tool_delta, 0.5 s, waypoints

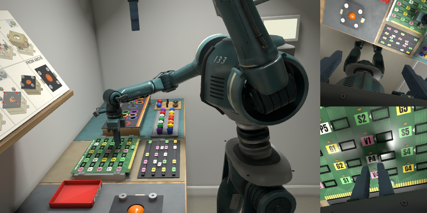R -223 547 1088, -1 100 0, 7 0 100, 15. L -74 44 827, 0 100 0, -7 0 100, 110. Base. Camera 1482, -2 34 94, 100 7 0

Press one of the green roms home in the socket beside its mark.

R442518499500500503528 L500500500 B500500500
